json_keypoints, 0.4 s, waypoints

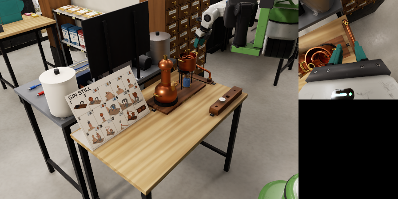R 813 -440 269, 34 -21 -92, -44 -90 5, 39. Base. Camera 278 1081 921, 43 -71 -56, -87 -50 -4
{"arm": {"points": [772.5, -414.5, 378.8, 825.5, -413.8, 267.2, 799.9, -466.4, 270.1]}, "base": [0.0, 0.0, 0.000]}

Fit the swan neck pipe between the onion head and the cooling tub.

{"arm": {"points": [773.6, -448.0, 260.4, 822.4, -439.7, 147.1, 808.7, -497.2, 152.6]}}
